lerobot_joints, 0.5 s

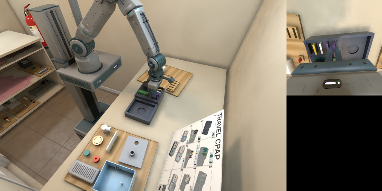R joints -11 39 -17 109 19 36 -18, 546 -19 94, -1 0 -100, 1 -100 0, 6. Torso joints 537. Base. Camera 749 -572 679, -32 63 -71, 90 43 -2
{"j1.pos": -11.2, "j2.pos": 38.6, "j3.pos": -17.3, "j4.pos": 108.7, "j5.pos": 18.5, "j6.pos": 35.8, "j7.pos": -18.2, "grip.pos": 6, "t1.pos": 536.5, "forward.pos": 0.0, "left.pos": 0.0, "turn_left.pos": 0.0}

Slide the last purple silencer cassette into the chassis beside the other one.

{"j1.pos": -10.2, "j2.pos": 41.0, "j3.pos": -16.0, "j4.pos": 108.8, "j5.pos": 19.4, "j6.pos": 33.2, "j7.pos": -19.0, "grip.pos": 6, "t1.pos": 536.6, "forward.pos": 0.0, "left.pos": 0.0, "turn_left.pos": 0.0}
